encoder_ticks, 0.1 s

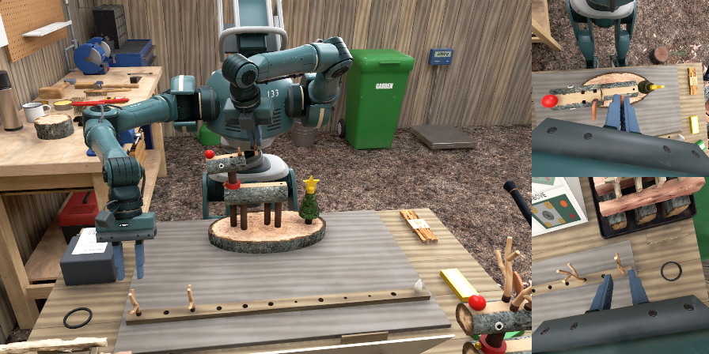R joints 97 39 -99 63 -91 70 -154, 655 -307 992, 35 0 -94, -1 -100 -1, 27. L joints 129 -4 -112 64 -33 110 44, 388 -19 1165, -35 20 -92, 31 95 9, 4. Torso joints 386. Base. Camera 1350 -120 1556, -88 12 -46, 13 99 1
3156,2496,925,2770,1008,2850,292,27,3511,2004,776,2772,1670,3295,2550,4,386,0,0,2048

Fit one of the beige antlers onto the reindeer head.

3156,2495,925,2769,1008,2850,291,27,3544,1990,765,2788,1766,3250,2719,0,386,0,0,2048
